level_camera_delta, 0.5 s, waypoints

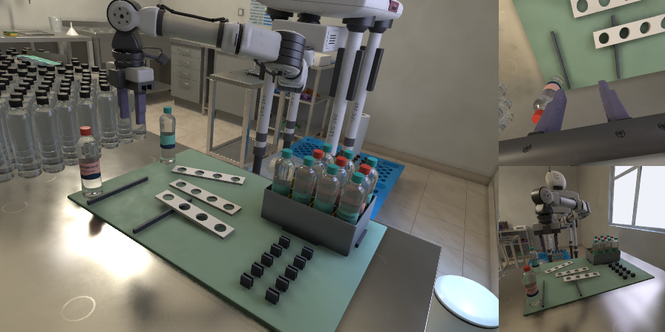R -258 264 769, 1 100 0, 83 -1 -55, 47. Base. Camera 513, 5 43 90, 99 -11 0

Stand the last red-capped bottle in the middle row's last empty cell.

R381518506500500501500 B500500500
